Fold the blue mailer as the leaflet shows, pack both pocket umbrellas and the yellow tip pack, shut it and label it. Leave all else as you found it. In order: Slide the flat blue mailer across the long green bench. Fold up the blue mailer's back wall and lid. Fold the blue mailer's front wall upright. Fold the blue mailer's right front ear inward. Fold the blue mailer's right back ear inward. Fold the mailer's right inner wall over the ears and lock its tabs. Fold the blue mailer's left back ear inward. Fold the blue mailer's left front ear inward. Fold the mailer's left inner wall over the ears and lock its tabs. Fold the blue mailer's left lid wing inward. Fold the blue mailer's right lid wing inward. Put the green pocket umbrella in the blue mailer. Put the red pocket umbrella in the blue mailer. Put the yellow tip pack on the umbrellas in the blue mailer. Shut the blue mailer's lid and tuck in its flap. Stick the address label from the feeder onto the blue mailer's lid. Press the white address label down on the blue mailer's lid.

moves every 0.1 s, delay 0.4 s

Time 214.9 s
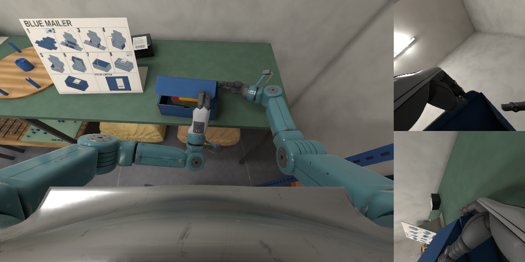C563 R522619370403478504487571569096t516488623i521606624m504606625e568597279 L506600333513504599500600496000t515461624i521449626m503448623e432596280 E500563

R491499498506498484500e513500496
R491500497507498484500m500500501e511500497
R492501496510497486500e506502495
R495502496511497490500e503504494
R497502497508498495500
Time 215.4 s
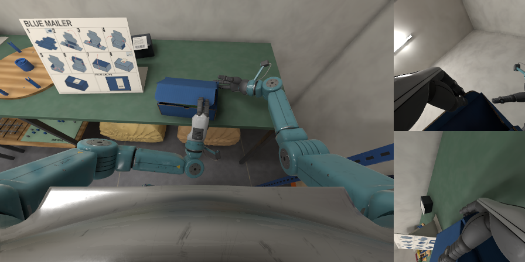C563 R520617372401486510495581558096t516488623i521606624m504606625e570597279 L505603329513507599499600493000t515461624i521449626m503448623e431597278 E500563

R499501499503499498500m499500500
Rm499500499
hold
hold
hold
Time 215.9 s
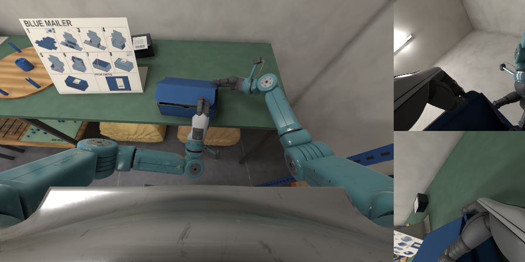C563 R517618369400507506509570571096t516488623i521606624m504606626e574598276 L505603329513507599499600493000t515461624i521449626m503448623e431597278 E500563

L500500500500500500500
hold
Lm502508497
hold
L500500500500500500500
hold
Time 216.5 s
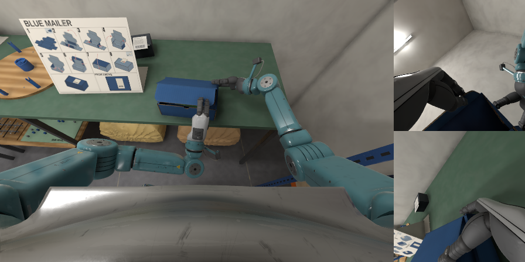C563 R517618369400507506509570571096t516488623i521606624m504606625e574598276 L505603329513507599499600493000t515461624i521450626m503449623e431597278 E500563

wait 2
Lt506461477i497526485m500507496
L501502501498499501500t502480492i498513494m500503498
R500500500500499500500m500500501 L501504502497498501500t500501500i500499500m500500501
L500506502497499501500m500499500
L500507502497500501500t501501500i501498500m500498500
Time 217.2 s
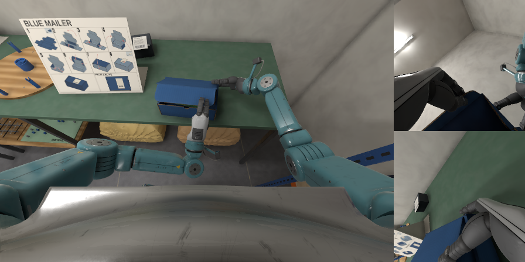C563 R517618369400507506509570571096t516488623i521606624m504606625e574598276 L505603329513506599500600494000t516461624i521450626m505449624e431597278 E500563

R499500500 L500509501496500501500t501500500i501498500m500497500
L500510501494500501500t500502499i500497500m500497500
Rm500499500 L500512503491500501500t500507499i500489499m500490500
Rm500499499 L501513505488500501500t500514498i500482498m499482500
L501512506487500501500t500519499i500476497m499481500
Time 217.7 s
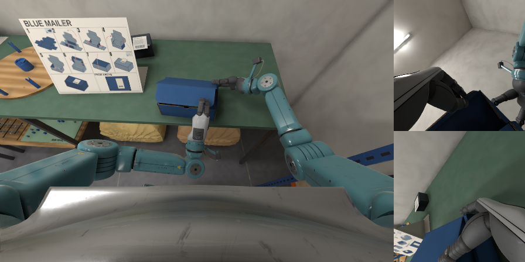C563 R517618369400507505508570571096t516488623i521606624m504607626e574597277 L505605330512510599499599490002t515465625i521447626m505447624e431598277 E500563

L501510507486500502500t500513500i500482499m499477500
Rt499500500 L500509508484501502500t500506501i500494501m499482500
L500507508484502502500t500500501i500502502
L500505508484502502500m499498500e491494507
Rt498500500 L500504508485502503500i500504500m500508501
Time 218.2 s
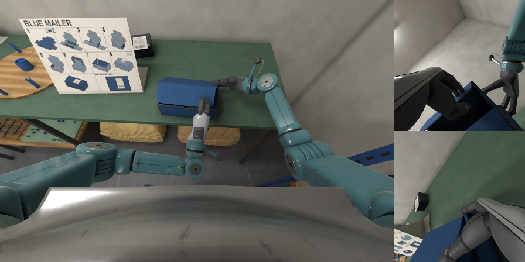C563 R516618369400507505508570571096t516487623i521606624m504607625e574597277 L506611331512527596497596474033t516477624i521429624m505429624e430599276 E500563

Rt499500500m500499501 L499504507485503503500i500503500m500511501
R500501499501500500500m500498501 L499504506486504503500m501510502
R500501499502500499500 L498503505487505502500m501506501
R500501499502499499500m499497501 L498502504490505502500i500499500m501503501
R500502499503499498500 L498504502493505502500m500501501
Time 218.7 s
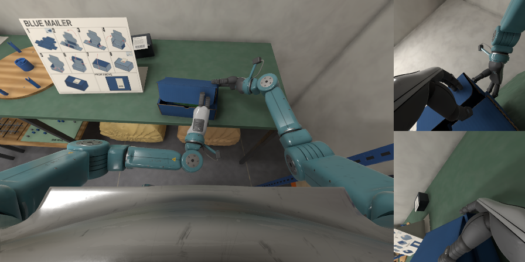C563 R516618369400507505508570571096t515488623i521606624m505607625e574597277 L506615334513552584492585448049t515483625i521423625m503415624e426597278 E500563

R500502498504499498500 L498506501495505501500m500499501
R499503497505498498500m499497500 L498507500497505501500i500498500
R499503497506498498500 L498508500498504501500m500497501
R499503497506499497500m498496500 L498509499498504500500m500496501
R500503497506499497500 L498509498498503500500i500501500m500495501e495496502
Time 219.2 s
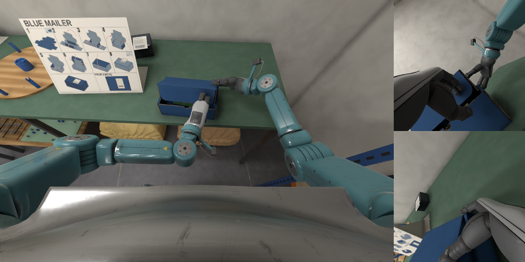C563 R516618369400509504509567574096t515488623i521606624m505607626e574598276 L505618335517569571483573433041t515483625i521425625m504428625e419593280 E500563

R500504497506498497500 L499509498498502501500i500501500
R500504497506498497500 L499508499498502501500m499495500
Rt497500500 L499505500
Lm499495500
Rt495499500 L500501502500500500500
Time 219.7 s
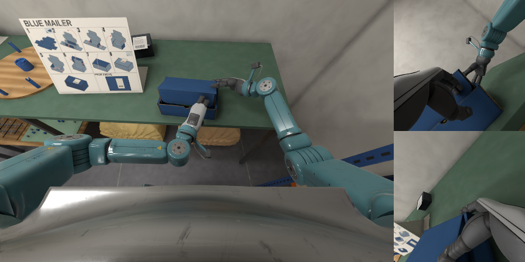C563 R516619368401512503510558581096t517488623i521606624m504607625e574599274 L505621333522571567479571432043t515482625i521423625m504426625e416592280 E500563

Rt495499499 Lm500495501
Rt494498499
hold
R500503498501500499500t494498499 L498499499
R499504498503500498500t494498499m499497501 L495495491m500495501
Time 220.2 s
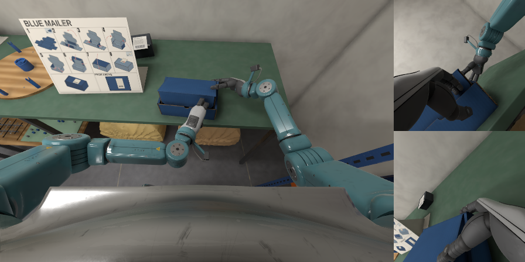C563 R516620367401514502510554584096t518489623i521606624m504606625e574599273 L505623332523572566477570432043t515482625i521424625m504425625e416592280 E500563

R499505497506499497500t493499499 L486492487
R499505496508498496500 L470493491m500498501
R499505496510498496500t494500499 L456496498m500503499e459483491
R499506496511499495500 L451496503e456478491
R499506496511499495500m500500499 L451496504m500503499e457476488
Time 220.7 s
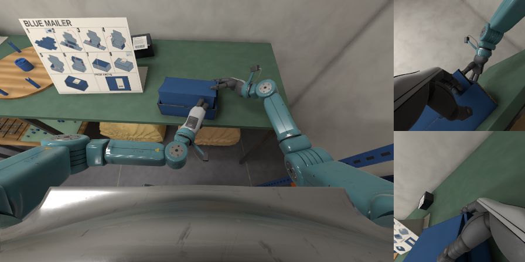C563 R516620367401515503510552585096t517487623i521606624m504605625e574600273 L504622330522572566477569432044t515482625i521424625m504423625e414592279 E500563

R499506496511499496500t494499499m500501500 L451497504e460476484
R499505496511499496500m501502500 L451497503e462474482
R500505496509499496500m501502500 L451497503e465473480
R500504498507499497500t497499499 L459497503
L477498502
